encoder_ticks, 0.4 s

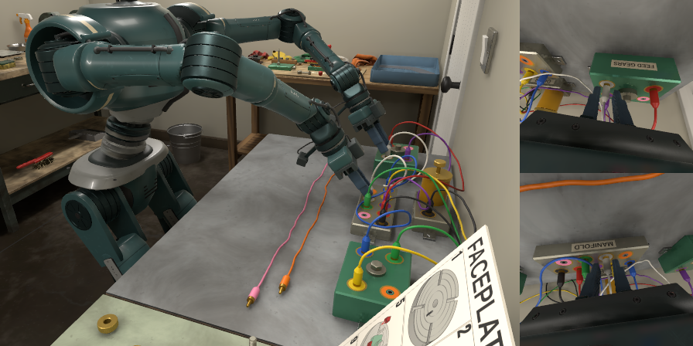R joints 97 6 -122 82 57 -48 86, 590 26 56, 60 14 -79, -22 98 1, 22. L joints 96 48 -116 95 61 -41 53, 608 236 80, 60 -12 -79, 20 98 1, 22. Torso joints 411. Base. Camera 657 -809 484, -33 84 -44, 93 36 0
3150,2120,665,2984,2702,1506,3022,22,3145,2590,733,3124,2741,1582,2651,22,411,0,0,2048

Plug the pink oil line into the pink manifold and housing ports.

3278,2186,688,3168,2786,1430,3011,22,3255,2666,721,3251,2808,1493,2602,22,409,0,0,2048
